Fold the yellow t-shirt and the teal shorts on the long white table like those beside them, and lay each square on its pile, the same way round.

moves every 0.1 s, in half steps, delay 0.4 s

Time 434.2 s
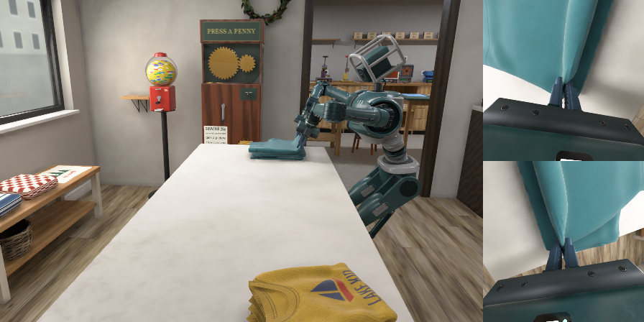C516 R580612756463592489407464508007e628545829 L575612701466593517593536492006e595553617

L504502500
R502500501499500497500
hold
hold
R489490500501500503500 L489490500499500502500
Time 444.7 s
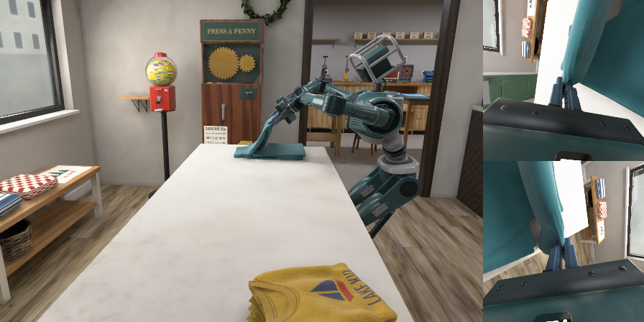C516 R542583760425566493434425506007e626540825 L537584704427565521566575494006e595546620

R502500501
hold
hold
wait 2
R511504500500498496500 L513504499499500497500
R524508499500498494500 L524508499500500494500
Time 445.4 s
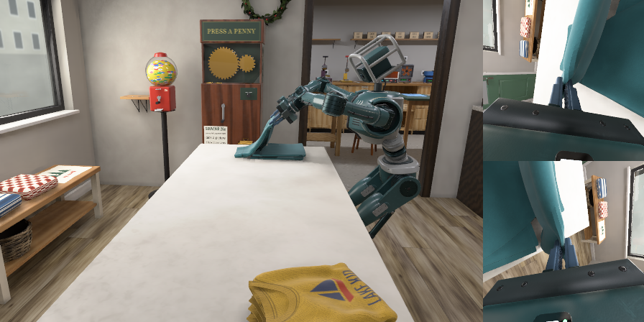C516 R544583760425566493433426506007e626540825 L538583704428567520567574494006e595546620

R533510498499500491500 L531510497501500492500
R536514496499500491500 L536514496499500491500
R540518496500500489500 L540518496498500489500
R544522497499500487500 L545522496499500487500
R546524496499500487500e509496505 L545526494499500485500
R546526496499500485500e507494503 L546528496499500485500
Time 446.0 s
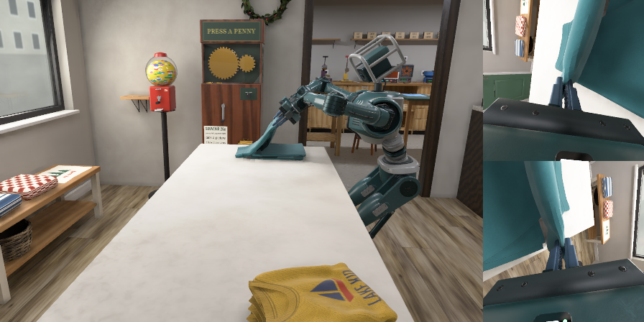C516 R548585759428569492430429506007e627540826 L543585704431569521570572494006e596546619

R546530496498500484500 L546532496498500484500
R546536496498500482500 L547534494498500484500
R545538496500500483500 L545536496498500482500
R545538496499500485500 L543540495498500482500e500504500
R543540495498500484500 L543540495498500482500
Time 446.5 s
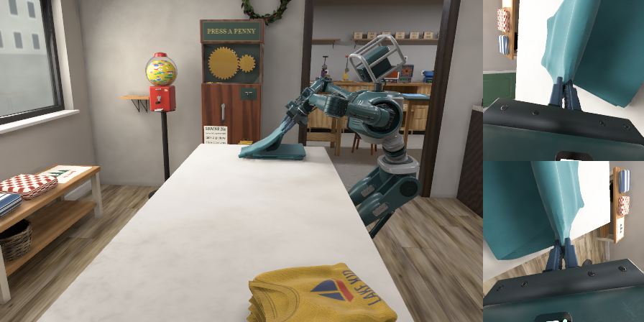C516 R560591758437577492422437507007e629540828 L555591703439577520578563493006e596547617

R540538496498500482500 L542536497499500485500
R537536497498500482500 L538536495499500485500
R537536497499500485500 L536536496498500484500
R534532496499500485500 L533534498498500484500
R529528496499500487500 L529530496499500487500
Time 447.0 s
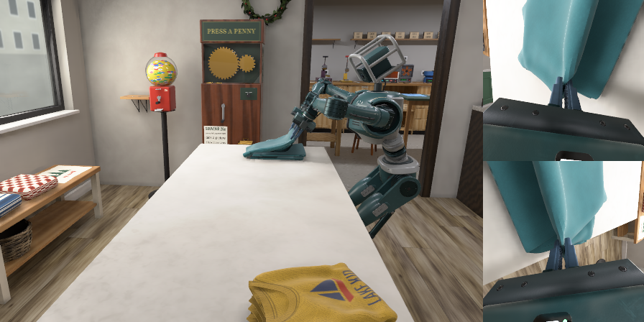C516 R572601757449585490414449508007e630542829 L567601702452586518586550492006e596549616

R525526497498500489500e498502499 L525524497500500489500
R520520499500500489500 L520520497500500489500
R511510500 L513512499
hold
hold
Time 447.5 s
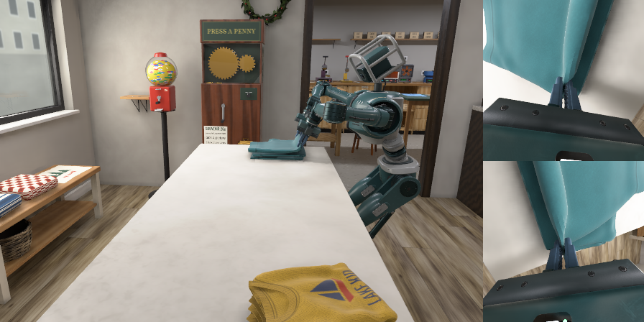C516 R581610756461592490408462508007e629545830 L576611701464592517592538492006e596553616

R502500501
hold
R503502499499500502500 L502502501501500503500
R504504500500500506500 L504504500502500507500
R506506500499500508500 L506506500501500509500
R507506498501498509521 L504506500499500508522
L504506500
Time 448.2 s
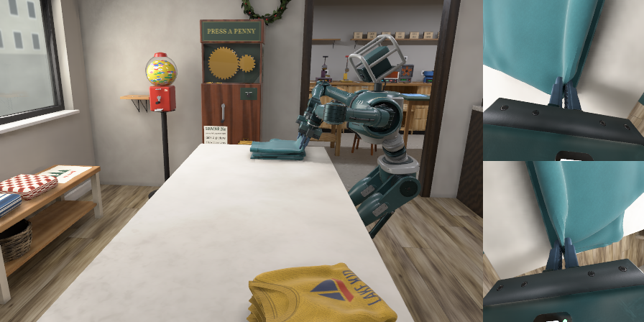C516 R584613755465593489406466508007e629545830 L579613700467593517594534492006e596554616

L503502499
R502500501
hold
hold
hold
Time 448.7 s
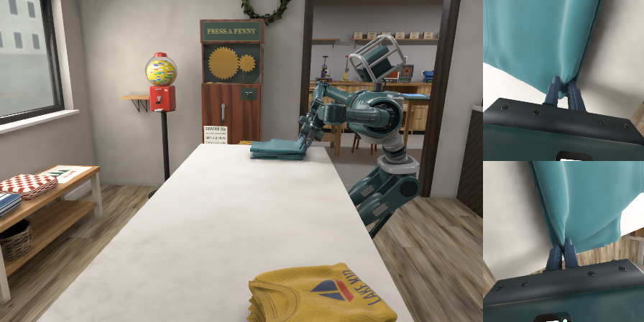C516 R585614755459590490409459508007e629546830 L580614700461591517591540492017e595555616

hold
hold
R500500500
R503500499 L503500499
hold
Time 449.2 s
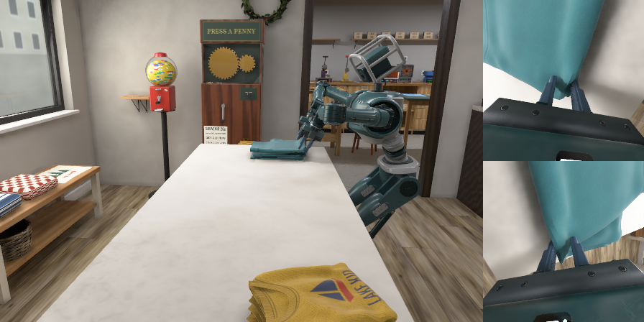C516 R585614755459591490409460508028e629546830 L580614700461591517591540492028e595555616

R504496500 L506498500
R515488499499500497500 L515490499501500498500
R526480499500502494500 L527480497500500494500
R531470497501500487500 L531468497499500487500
R531460497498500482506 L531458497498500482506
R520446499498500484500 L520448499498500484500e508466497
